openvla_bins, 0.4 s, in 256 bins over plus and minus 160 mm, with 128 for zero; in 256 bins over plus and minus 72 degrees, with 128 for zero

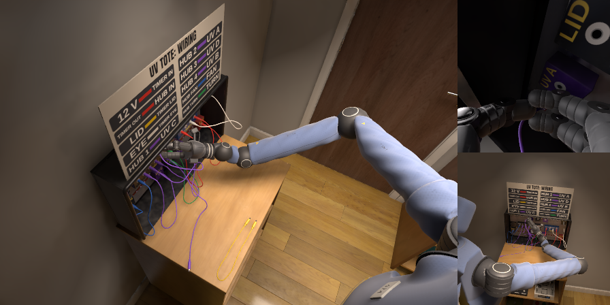R -251 -16 1038, -87 -5 -50, -50 17 85, 0, tips 0 -9 159, 15 3 159, -15 5 159. Base. Camera 1132, 7 -61 -79

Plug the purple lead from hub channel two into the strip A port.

126 123 134 128 128 128 1 128 128 128 128 128 128 128 128 128 128 128 128
